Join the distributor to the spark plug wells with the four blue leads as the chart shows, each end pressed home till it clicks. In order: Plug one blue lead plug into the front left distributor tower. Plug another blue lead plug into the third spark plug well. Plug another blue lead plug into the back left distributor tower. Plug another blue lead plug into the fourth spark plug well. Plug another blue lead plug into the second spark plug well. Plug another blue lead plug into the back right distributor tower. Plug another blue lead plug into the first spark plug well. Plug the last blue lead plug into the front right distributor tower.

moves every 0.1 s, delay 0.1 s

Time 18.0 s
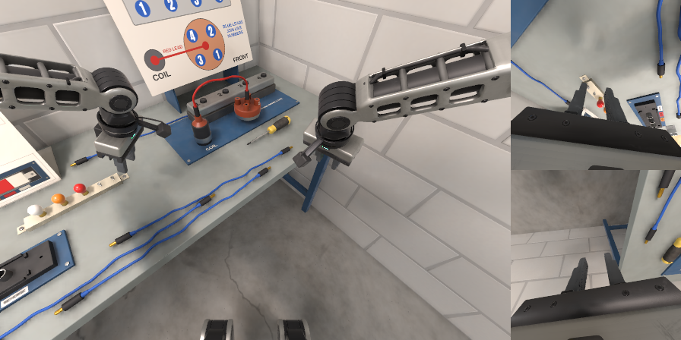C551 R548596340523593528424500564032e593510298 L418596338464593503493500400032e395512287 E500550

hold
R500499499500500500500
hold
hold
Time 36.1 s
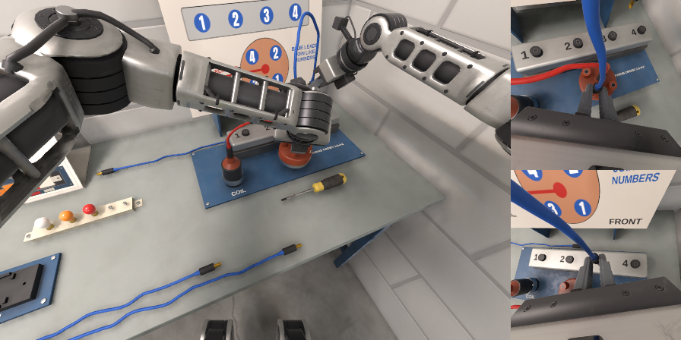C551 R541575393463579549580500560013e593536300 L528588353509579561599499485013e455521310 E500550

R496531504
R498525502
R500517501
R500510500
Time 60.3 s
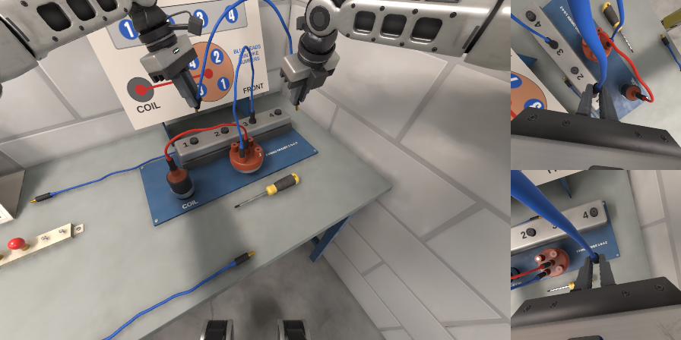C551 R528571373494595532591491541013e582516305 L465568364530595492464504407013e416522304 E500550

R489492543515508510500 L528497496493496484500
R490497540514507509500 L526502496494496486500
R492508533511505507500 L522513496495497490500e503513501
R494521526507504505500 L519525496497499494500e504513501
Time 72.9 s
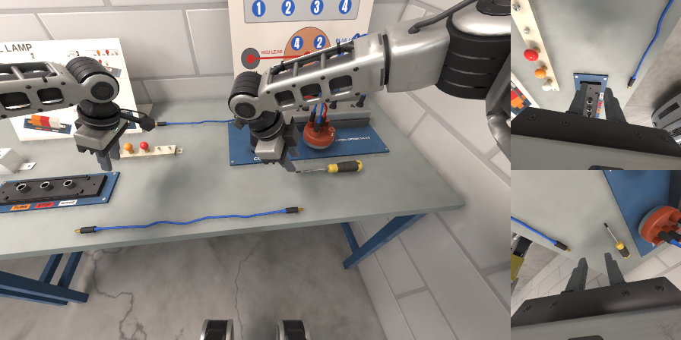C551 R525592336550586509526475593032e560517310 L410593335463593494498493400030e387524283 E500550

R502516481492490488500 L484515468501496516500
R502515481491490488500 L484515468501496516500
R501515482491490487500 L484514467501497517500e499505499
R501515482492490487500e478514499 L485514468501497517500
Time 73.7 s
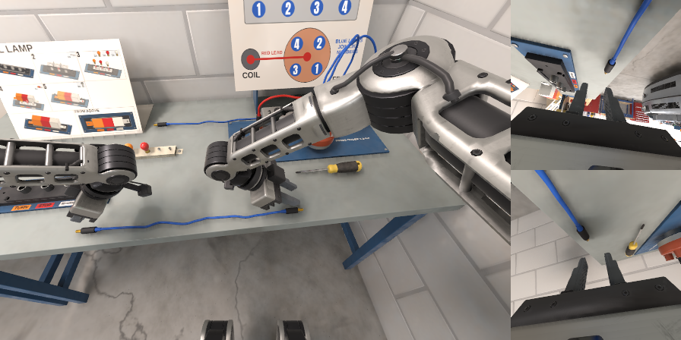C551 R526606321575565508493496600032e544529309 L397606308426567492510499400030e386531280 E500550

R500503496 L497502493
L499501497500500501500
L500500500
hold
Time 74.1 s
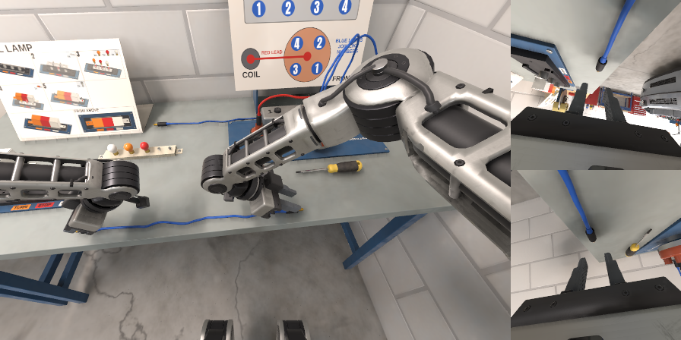C551 R526607318578561509488500599032e541531309 L395607304422562491511500401030e386533280 E500550

hold
hold
R500507500500500500496 L501507500
R500515501 L501515500500500500497
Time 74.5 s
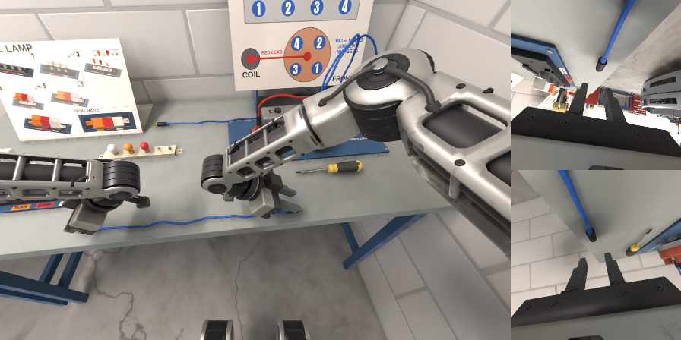C551 R526607318578562509488500599032e541531309 L395607305422562491512500401030e386533280 E500550

R500522501500501500500 L501522500500501500500
R500524500 L501524501500501500500
R501519500 L501519500
R500511500 L501511500
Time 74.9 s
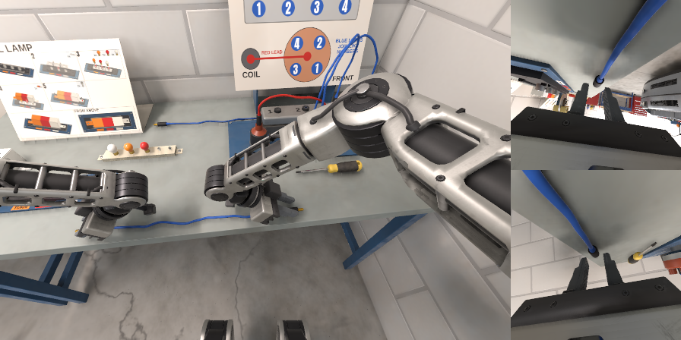C551 R526617318578561509489500599028e539537308 L396616305422562492511500401027e389537283 E500550

R500505500 L500505500
hold
hold
R500500500500500500472 L500500500500500500473
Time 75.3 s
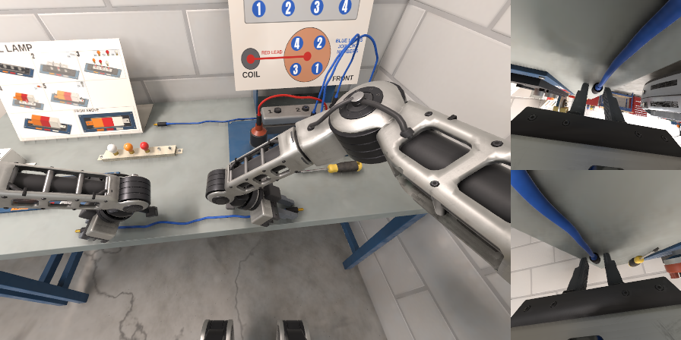C551 R526619318578562509489500599028e539539307 L396618305422562492511500401027e389539283 E500550

hold
hold
hold
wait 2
R499496500 L501496500
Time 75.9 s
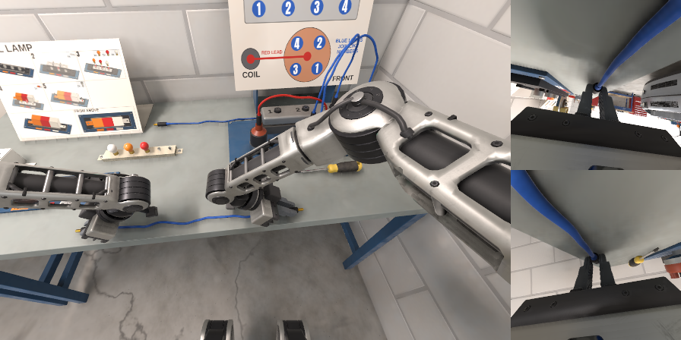C551 R526619318578562509489500599013e539539307 L396618305422562492511500401013e389539283 E500550

R498490500499500501500 L502490500500500499500
R497482500499500503500 L503480500500500496500
R497476500499500506500e511477506 L504472501500500493500
R497470500499501510500e519470506 L505466501501500489500e482476480
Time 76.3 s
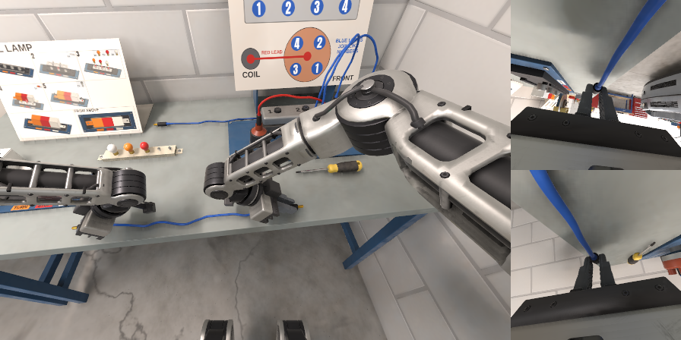C551 R525613318576564508489500599013e540536308 L397612305424565492510500401013e388536282 E500550

R496467499499501513500 L505464501502500486500e481475474
R496465500499500514500 L507463504502499484500
R496467500498500514500 L511467507502499484500
R497469501498501515500 L518470515503498484500
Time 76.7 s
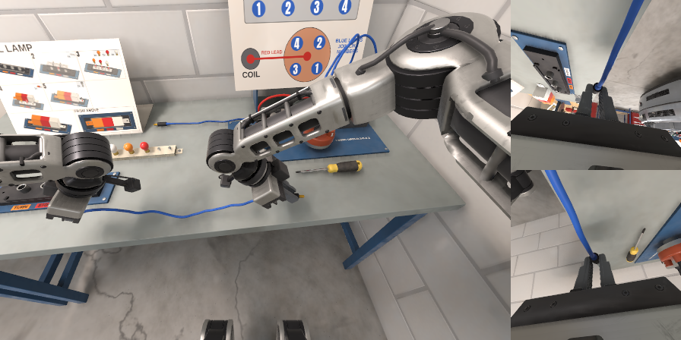C551 R524599318563577507489500599013e550523310 L399597306439579493511500401013e380527271 E500550

R499473502499502515500 L525474522503498485500
R499476503500502514500 L529478526503497486500
R499479503500502513500 L529482527503497487500
R499485502500501510500 L523486521503498489500
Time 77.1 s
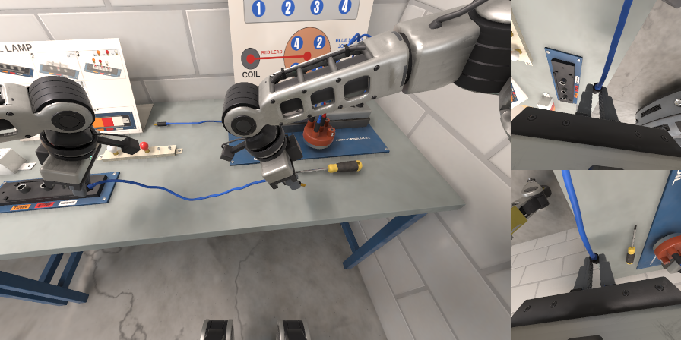C551 R523587319545589505492498600013e564514309 L410587315458591495515502401013e379523270 E500550

R500490502500501507500 L515491514502499493500
L507496507501499496500
hold
hold
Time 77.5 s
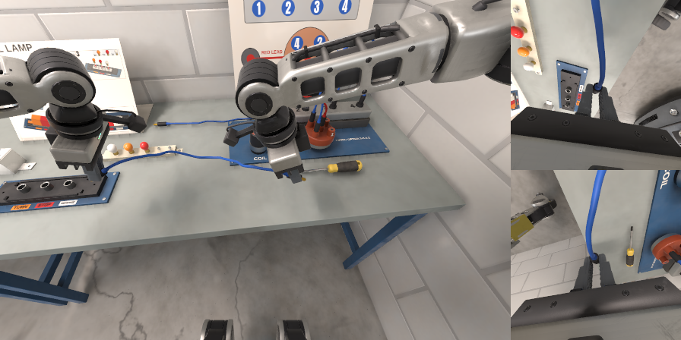C551 R523584320537593505493498600013e571512308 L416583320467594497517502401013e381521274 E500550

hold
R500500500 L500500500
hold
hold
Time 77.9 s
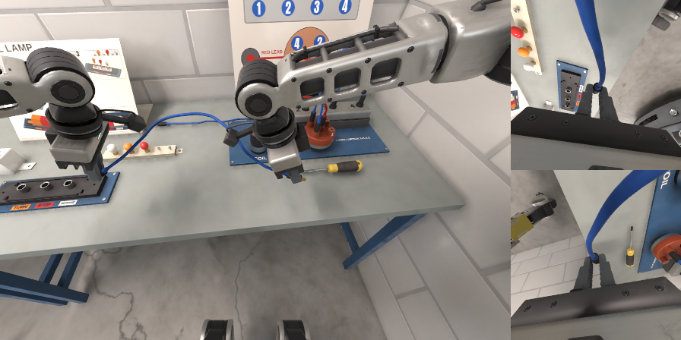C551 R523584320537593505493498600013e571512308 L416583320467594497517503401013e381521274 E500550

hold
hold
B506500492
B518500477
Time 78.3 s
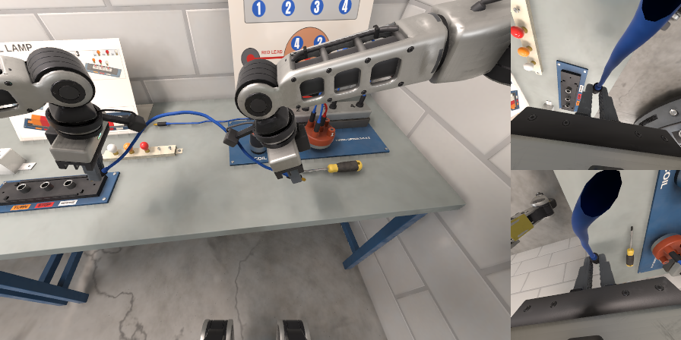C551 R523584320537593505493498600013e571512308 L416583320467594497517503401013e381521274 E500550

B532499460
L501501503 B543498446
R502501501 L502500502 B549497437
B550497436
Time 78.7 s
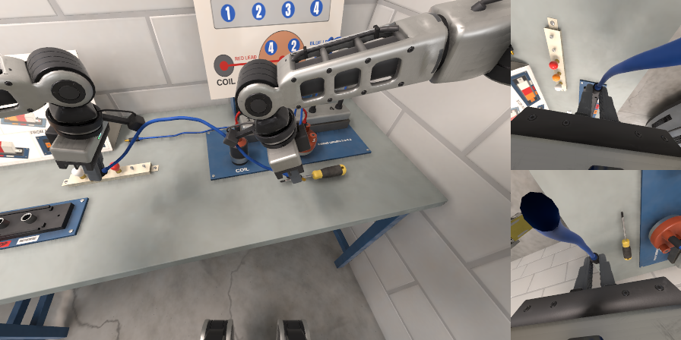C551 R523584320538593505493498600013e569512307 L416583321467594497517503401013e380521268 E500550

B546497441
B537498452
R499499499 L499500499501500500500 B524499468
R499499498500500500500 B510500487
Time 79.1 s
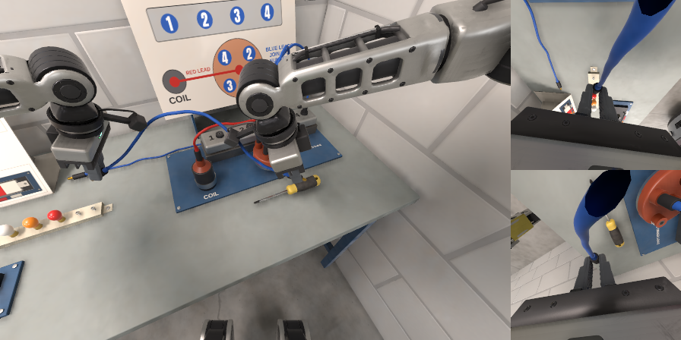C551 R523584320537593504493498600013e570512307 L416583320467594496517502401013e381521271 E500550

R498499498 L498499497
hold
hold
hold
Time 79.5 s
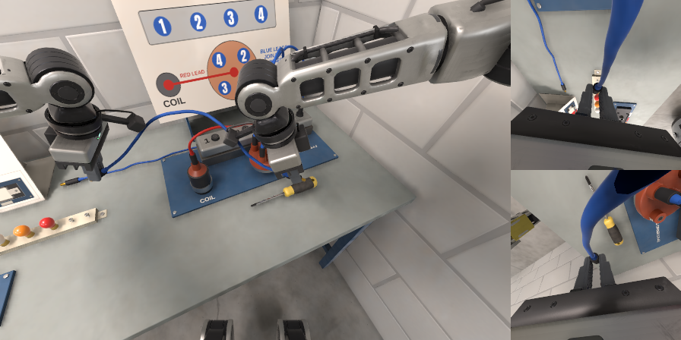C551 R523584320537593504493498600013e571512308 L416583320467594497517503401013e381521274 E500550

hold
hold
hold
R500498504500500503500 L507499505501499497500
R499496510500501506500 L515497512502499494500
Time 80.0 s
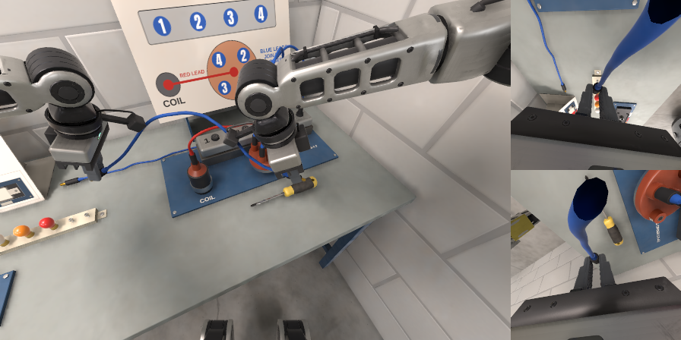C551 R523584320537593504493498600013e571512308 L416583320467594497517503401013e381521273 E500550

R498494517500502511500 L527494521503498490500
R496492522500502515500 L537492529503497486500
R497490526500503518500 L544491534504497484500
R497489529500503519500 L546490536505496483500
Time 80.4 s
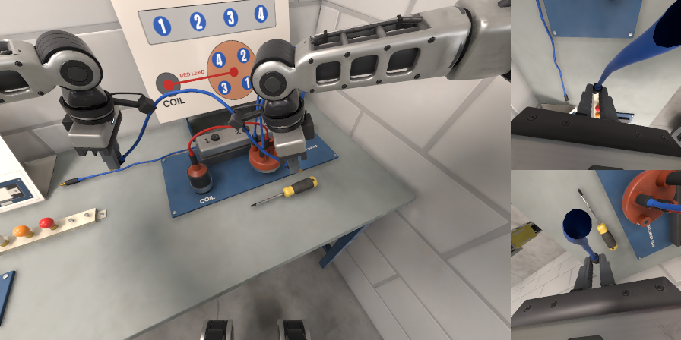C551 R522582326523597504495497600013e577513306 L426581329480598500520504402013e385521279 E500550

R496489529500503520500 L546489536505496482500e518500521
R495488529501502520500 L546489536505496482500e518498519
R496487529501502519500 L546489537506496482500
R497487528500503519500 L547488537506496482500
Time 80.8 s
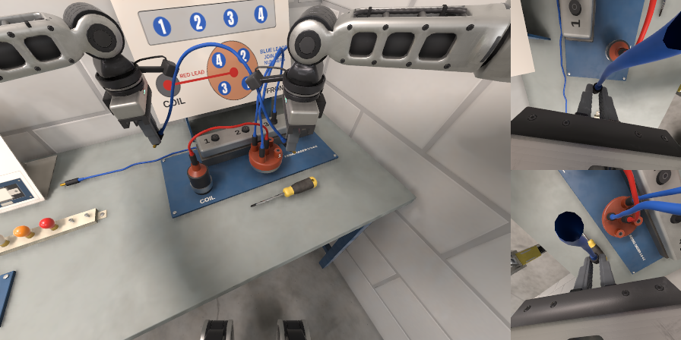C551 R520577339495600503500497600013e587516303 L446577344506600506527504404013e393521289 E500550

R496487528500503519500 L546488537505496482500
R496487529500503519500e507508497 L546488537505497482500
R496487529500503519500 L546488537505496482500
R497486529500503519500 L545488536505496482500
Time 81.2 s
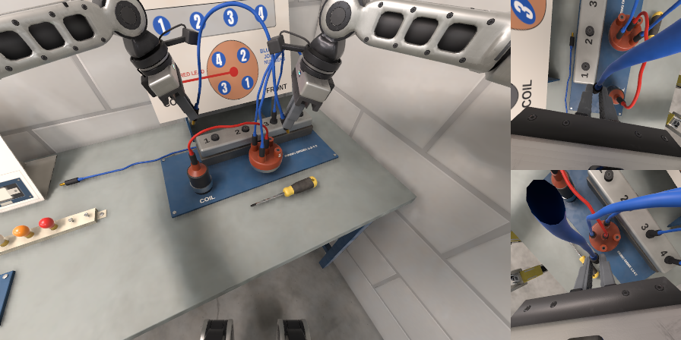C551 R519571351468595504505498600013e591520302 L466571360531594514533503406013e403523297 E500550

R496489527500503518500 L543491534505496483500e526508515
R495495525500502516500 L540496532505497485500
R492508518501502512500 L532508525504498489500
R491521512501501508500 L524523517503498493500
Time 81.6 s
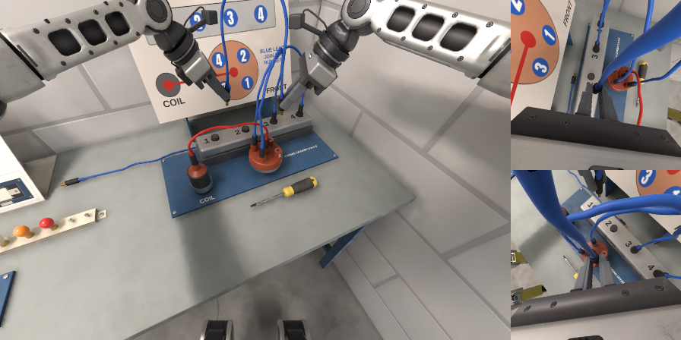C551 R517567362444583505509500600013e591526302 L484568375552583522539500408013e414528304 E500550

R490532506 L516533511
R490537503500500501500 L511537506
R493535500 L506534503500500500500
R496529500 L503528501
